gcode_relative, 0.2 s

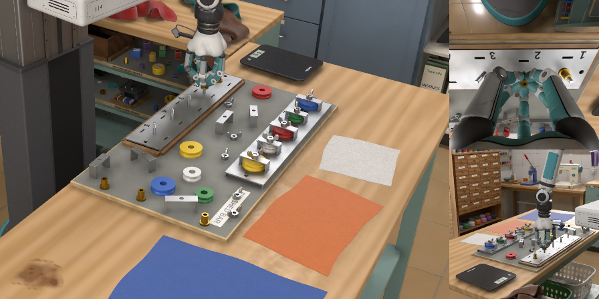R 387 131 66, 0 0 -100, 73 69 0, 10, tips 0 -14 145, 13 -4 144, 7 10 144, -7 10 144, -12 -4 145. Camera 1429 -1388 997, -45 72 -53, 82 57 7

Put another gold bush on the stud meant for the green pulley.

G91 G1 X0.0 Y0.0 Z-4.7 A0.0 B0.0 C0.0 S0.0
